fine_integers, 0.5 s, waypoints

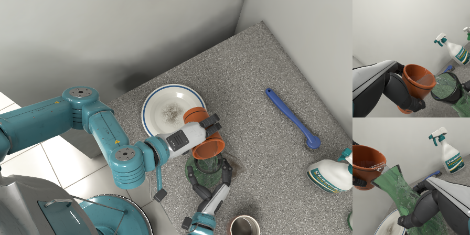R 493 3 125, 15 96 -23, 99 -15 0, 67, tips 15 7 124, 21 86 125, 4 92 125. L 510 57 264, 52 10 -85, -85 1 -52, 64, tips 16 -5 124, 21 -85 125, 4 -85 125. Camera 350 -88 1082, 14 25 -96, 86 -50 0
49323,344,12545,-15071,-12915,-11906,6661,1534,727,12408,2095,8583,12546,414,9192,12539,50953,5737,26369,-18878,18611,-4253,6448,1561,-533,12431,2081,-8495,12526,409,-8466,12517

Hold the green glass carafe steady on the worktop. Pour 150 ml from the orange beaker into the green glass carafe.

49315,373,12491,-15075,-12915,-11901,5218,1488,2990,12153,2023,7169,12445,418,8378,12428,50914,5440,26667,-18258,18430,-3736,4996,1653,-2934,12228,2030,-6941,12412,427,-7717,12389
